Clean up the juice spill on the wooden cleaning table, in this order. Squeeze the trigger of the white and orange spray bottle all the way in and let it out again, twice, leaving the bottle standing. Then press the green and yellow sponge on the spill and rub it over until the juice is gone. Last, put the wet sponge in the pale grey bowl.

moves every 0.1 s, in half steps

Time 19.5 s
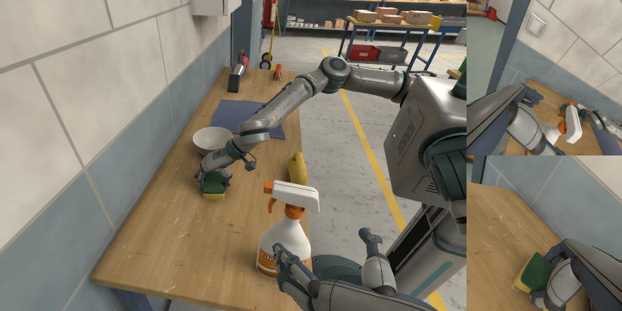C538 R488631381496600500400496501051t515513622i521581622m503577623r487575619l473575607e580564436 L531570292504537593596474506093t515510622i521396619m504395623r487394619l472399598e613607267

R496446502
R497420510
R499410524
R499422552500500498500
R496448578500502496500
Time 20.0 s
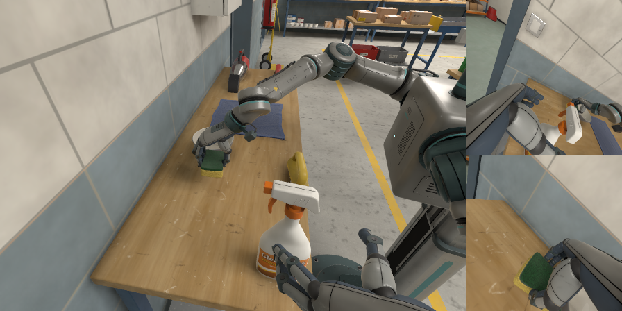C538 R487611389496600500400496501051t516513623i521581622m503578623r487575619l473575607e583555441 L531570292504536593596474506093t515510622i521396619m504395623r487394619l472399598e613607267

R493472597500502496500
R494490603500500496500
R494498603500500496500e519512561
R494502601500500496500
R495506588
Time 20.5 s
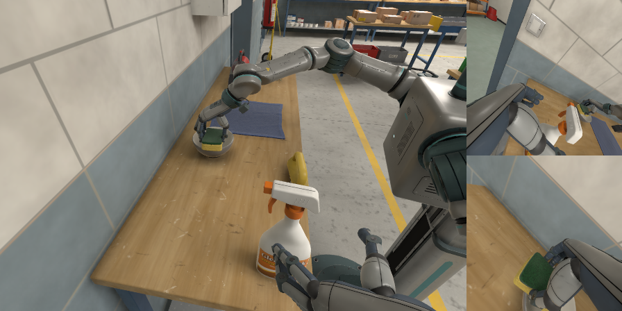C538 R486609416499600500400499501051t516513623i521581622m503578623r487575619l473575607e587555456 L531570292504537593596474506093t515510622i521396619m504395623r487394619l472399598e613608267

R496508576500500498500
R497516554
R498520534
R499516516
hold
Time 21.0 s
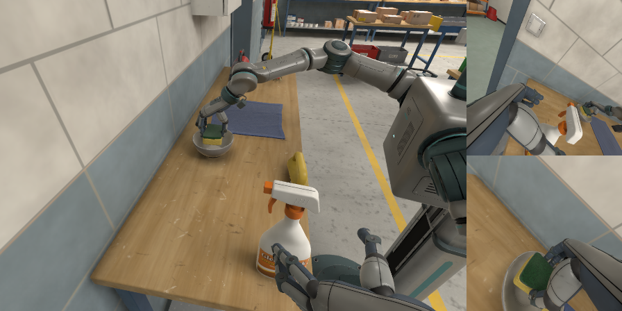C538 R486613427500600500400500501051t516513623i521581622m503578623r487575619l473575607e590558463 L531570292504537593596474506093t515510622i521396619m504395623r487394619l472399598e613607267

hold
hold
R500520498
R500540498
R500548500
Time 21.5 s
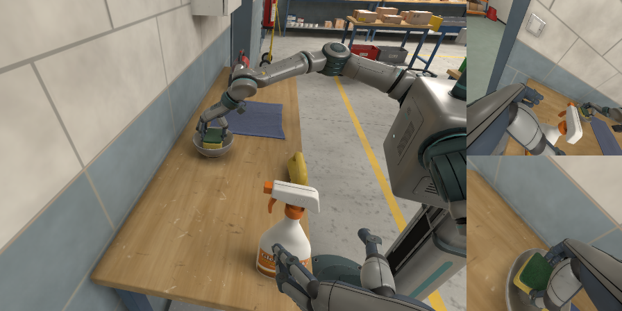C538 R486618427500600500400500501051t516513623i521581622m503578623r487575619l473575607e589560463 L531570292504537593596474506093t515510622i521396619m504395623r487394619l472399598e613607267

R500540502
R500532500
R500524500
R500512500
hold
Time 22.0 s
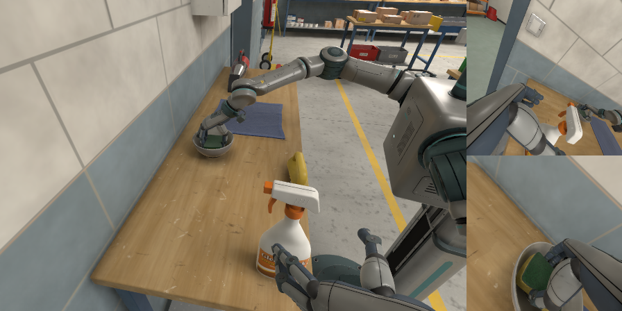C538 R486625427500600500400500501051t516513623i521581622m503578623r487575619l473575607e589563463 L531570292504537593596474506093t515510622i521396619m504395623r487394619l472399598e613607267

hold
Rm501499499l500499500
Rt499503500i500502501m501502500r500502500l500502500
Rt499497500i500505501m500507500r500509500l500508499
Rt499494500i500506500m500510500r501513500l500512497
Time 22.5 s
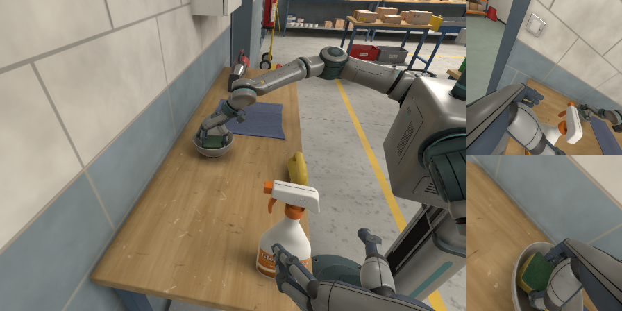C538 R486625427500600500400500501059t515511623i522586623m504583623r487582619l473580607e589563463 L531570292504537593596474506093t515510622i521396619m504395623r487394619l472399598e613607267

Rt500494499i499505499m500508499r501511500l500510497
Rt500495499l499507498
Ri500502500r500502500
Rt501500500i501500500l500502499
Rt500501500r500499500
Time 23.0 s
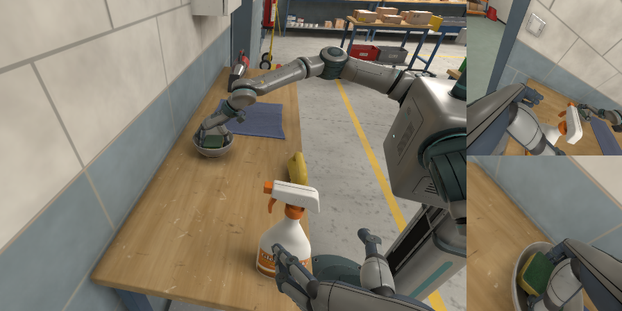C538 R486625427500600500400500501069t515505622i521589623m504590623r488590619l472590604e589563463 L531570292504537593596474506093t515510622i521396619m504395623r487394619l472399599e613607267

Ri500499500
hold
hold
R500496500
R500478500
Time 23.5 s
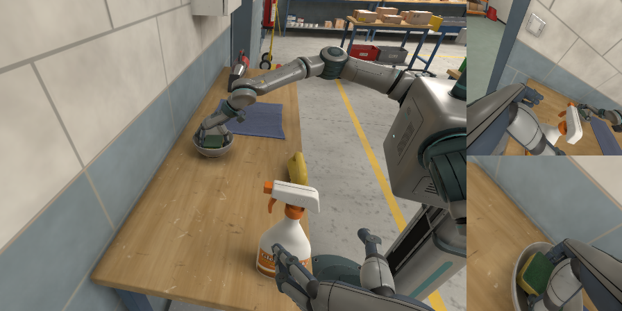C538 R486624427500600500400500501068t515506622i521589623m504590623r488590619l472590604e589563463 L531570292504537593596474506093t515510622i521396619m504395623r487394619l472399598e613607267

R500454500
R500428500
R506412500
R520404499
R538412500
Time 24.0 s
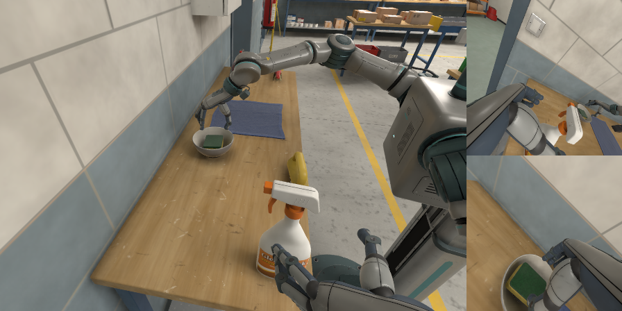C538 R489603427500600500400500501068t515506622i521589623m504590623r488589619l472590604e591554463 L531570292504537593596474506093t515510622i521396619m504395623r487394619l472399599e613607267

R554426501
R562442500
R560456501
R548470499
R526486499
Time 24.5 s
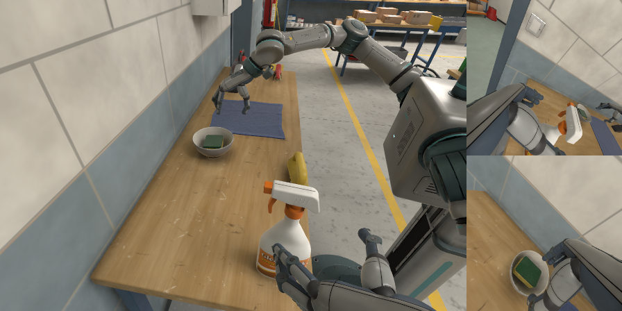C538 R503590427499600500400499501068t515506622i521589623m504590623r488589619l472590604e602544472 L531570292504537593596474506093t515510622i521396619m504395623r487394619l472399599e613607267

R508496500
hold
hold
hold
hold
